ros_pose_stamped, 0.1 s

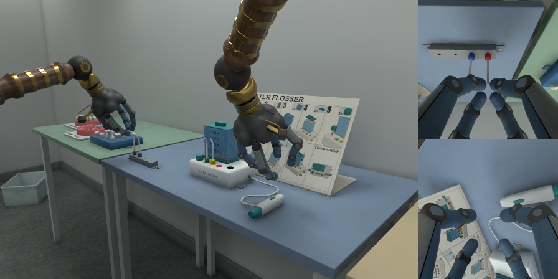R 700 -318 113, 52 -6 -85, -33 90 -27, 60, tips 0 -40 179, 40 0 179, 0 40 179, -40 0 178. L 612 313 132, 56 1 -83, -60 70 -40, 15, tips 0 17 179, 18 0 179, 0 -17 179, -18 0 179. Base. Camera 33 -781 365, 66 71 -23, 73 -68 -1
right_pose: {position: {x: 0.7003, y: -0.3182, z: 0.1130}, orientation: {x: -0.199, y: 0.941, z: -0.089, w: 0.260}}
right_gripper: {position: 0.0600}
right_thumb: {thumb_x: 0.0000, thumb_y: -0.0398, thumb_z: 0.1785}
right_index: {index_x: 0.0396, index_y: 0.0003, index_z: 0.1787}
right_middle: {middle_x: 0.0003, middle_y: 0.0399, middle_z: 0.1787}
right_ring: {ring_x: -0.0395, ring_y: 0.0002, ring_z: 0.1785}
left_pose: {position: {x: 0.6123, y: 0.3131, z: 0.1317}, orientation: {x: -0.373, y: 0.880, z: -0.110, w: 0.274}}
left_gripper: {position: 0.0152}
left_thumb: {thumb_x: 0.0000, thumb_y: 0.0173, thumb_z: 0.1792}
left_index: {index_x: 0.0176, index_y: -0.0003, index_z: 0.1791}
left_middle: {middle_x: 0.0002, middle_y: -0.0174, middle_z: 0.1792}
left_ring: {ring_x: -0.0178, ring_y: -0.0002, ring_z: 0.1793}
base: {forward: 0.0000, left: 0.0000, turn_left: 0.000}

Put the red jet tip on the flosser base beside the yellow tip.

right_pose: {position: {x: 0.7007, y: -0.3181, z: 0.1128}, orientation: {x: -0.199, y: 0.941, z: -0.089, w: 0.259}}
right_gripper: {position: 0.0599}
right_thumb: {thumb_x: 0.0000, thumb_y: -0.0397, thumb_z: 0.1783}
right_index: {index_x: 0.0397, index_y: 0.0003, index_z: 0.1787}
right_middle: {middle_x: 0.0003, middle_y: 0.0393, middle_z: 0.1786}
right_ring: {ring_x: -0.0396, ring_y: 0.0002, ring_z: 0.1784}
left_pose: {position: {x: 0.6229, y: 0.3128, z: 0.1168}, orientation: {x: -0.372, y: 0.880, z: -0.107, w: 0.273}}
left_index: {index_x: 0.0177, index_y: -0.0003, index_z: 0.1791}
left_middle: {middle_x: 0.0002, middle_y: -0.0178, middle_z: 0.1793}
left_ring: {ring_x: -0.0180, ring_y: -0.0002, ring_z: 0.1794}
base: {forward: -0.0001, left: -0.0001, turn_left: 0.000}
